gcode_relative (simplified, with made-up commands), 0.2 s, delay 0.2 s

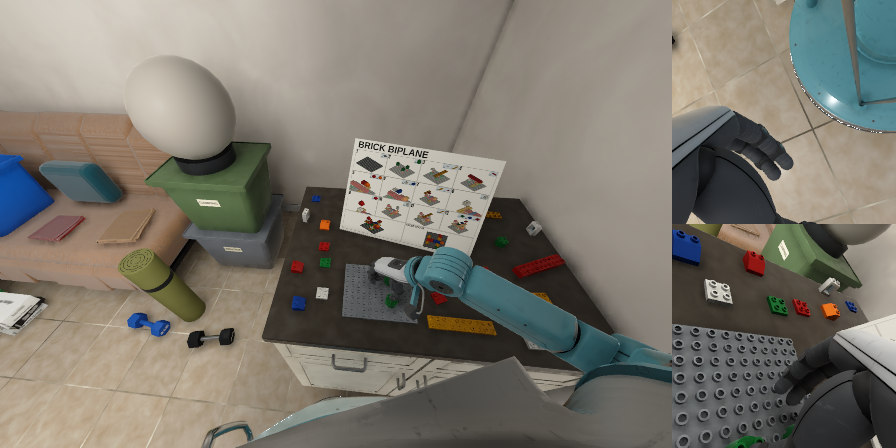R 350 -212 949, -2 -1 -100, 91 41 -2, 48, tips 15 16 125, 21 79 125, 4 79 125. L -75 280 557, -69 6 -72, -73 -3 69, 52, tips 15 -13 124, 21 -80 125, 4 -80 125. Base. Head -14 47. Camera 107 -19 1500, 66 -17 -73, -25 -97 0

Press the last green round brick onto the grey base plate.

T1 G91 G1 X-9.2 Y-21.2 Z15.3 A0.0 B-0.1 C-4.4 S53.3
T1 M100 (thumb) -1.8 0.2 -1.1
